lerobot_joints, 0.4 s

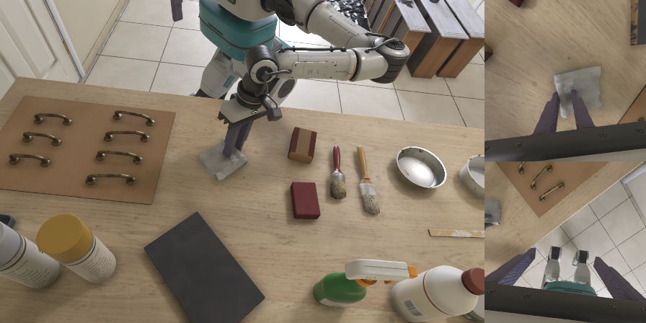R joints 136 -2 -97 71 -44 97 -107, 366 70 250, 0 0 -100, 0 -100 0, 128. L joints -19 93 24 120 88 -82 -58, 399 410 17, 23 0 -97, 97 0 23, 26. Torso joints 231. Camera 728 748 666, -41 -37 -83, -75 65 8
{"right_j1.pos": 136.1, "right_j2.pos": -2.3, "right_j3.pos": -97.3, "right_j4.pos": 70.7, "right_j5.pos": -43.7, "right_j6.pos": 97.3, "right_j7.pos": -107.0, "right_grip.pos": 100, "left_j1.pos": -19.4, "left_j2.pos": 93.1, "left_j3.pos": 24.5, "left_j4.pos": 120.4, "left_j5.pos": 88.2, "left_j6.pos": -81.7, "left_j7.pos": -58.1, "left_grip.pos": 20, "t1.pos": 230.6}

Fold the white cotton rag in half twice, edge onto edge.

{"right_j1.pos": 136.0, "right_j2.pos": -2.4, "right_j3.pos": -97.3, "right_j4.pos": 70.5, "right_j5.pos": -43.7, "right_j6.pos": 97.4, "right_j7.pos": -107.1, "right_grip.pos": 100, "left_j1.pos": -27.2, "left_j2.pos": 107.1, "left_j3.pos": 23.8, "left_j4.pos": 112.3, "left_j5.pos": 100.2, "left_j6.pos": -76.1, "left_j7.pos": -60.8, "left_grip.pos": 15, "t1.pos": 230.5}
